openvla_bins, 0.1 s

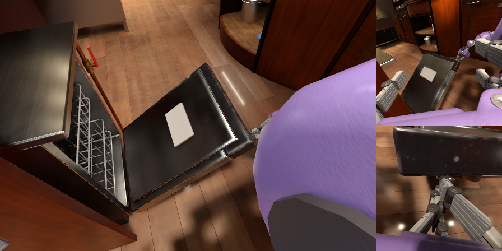R 233 50 749, -79 38 48, -3 -80 60, 0. L -163 160 210, 51 -62 60, 86 34 -37, 128. Camera 1011, -4 -59 -80

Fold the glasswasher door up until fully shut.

118 121 115 128 125 123 0 128 128 128 128 128 128 255
